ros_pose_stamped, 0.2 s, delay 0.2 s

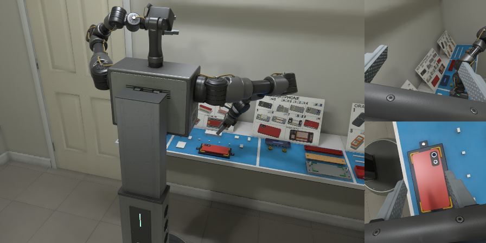R 439 -245 156, -1 52 -86, 100 1 0, 59. L 406 28 735, 46 -88 -7, -82 -39 -42, 110. Base. Camera -1124 -441 1033, 85 23 -47, 28 -96 3
right_pose: {position: {x: 0.4393, y: -0.2446, z: 0.1560}, orientation: {x: -0.677, y: -0.686, z: -0.187, w: 0.192}}
right_gripper: {position: 0.0595}
left_pose: {position: {x: 0.4060, y: 0.0279, z: 0.7354}, orientation: {x: 0.528, y: -0.506, z: 0.646, w: 0.217}}
left_gripper: {position: 0.1100}
base: {forward: 0.0000, left: 0.0000, turn_left: 0.000}

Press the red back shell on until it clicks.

finished: true
